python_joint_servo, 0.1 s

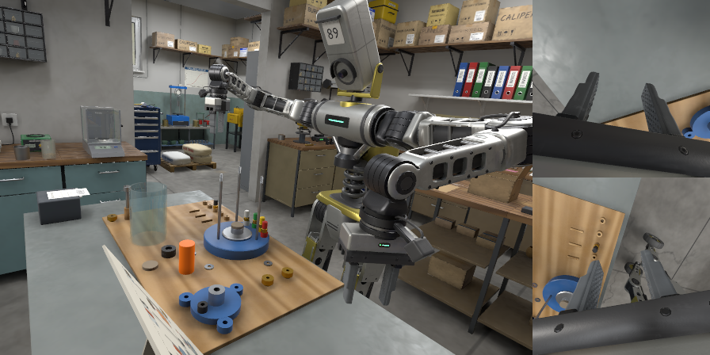R joints 107 70 -87 104 -79 107 -95, 400 -349 1151, 0 0 -100, -76 -65 0, 47. L joints 113 78 -125 88 -85 78 -107, 408 488 990, 0 0 -100, 91 -42 0, 52. Torso joints 484. Base. Camera 789 793 1301, -46 -85 -26, -88 46 9
right.servo_j([1.862, 1.221, -1.516, 1.816, -1.385, 1.861, -1.656])
right.gripper.move(0.047)
left.servo_j([1.976, 1.357, -2.187, 1.539, -1.476, 1.358, -1.863])
left.gripper.move(0.052)
torso.move(0.484)
base.move(0.000, 0.000, 0.000)

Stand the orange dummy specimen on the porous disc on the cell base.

right.servo_j([1.862, 1.221, -1.516, 1.816, -1.385, 1.861, -1.647])
left.servo_j([1.977, 1.356, -2.187, 1.540, -1.476, 1.359, -1.862])
base.move(0.000, 0.000, -0.043)
